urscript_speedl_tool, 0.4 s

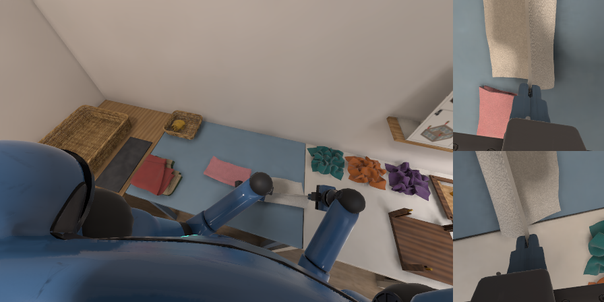R 379 713 232, 0 94 35, 19 -35 92, 2. L 158 713 264, 20 95 25, -32 31 -90, 3. Base. Camera 1610, 0 83 56, 100 0 0

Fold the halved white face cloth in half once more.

speedl(in_tool([0.000, 0.057, 0.070, 0.25, -0.01, 0.01]), a=5) # right
rq_move(255) # right
speedl(in_tool([-0.018, -0.068, 0.056, -0.21, -0.01, -0.03]), a=5) # left
rq_move(241) # left
set_base([0.000, 0.000, 0.000])
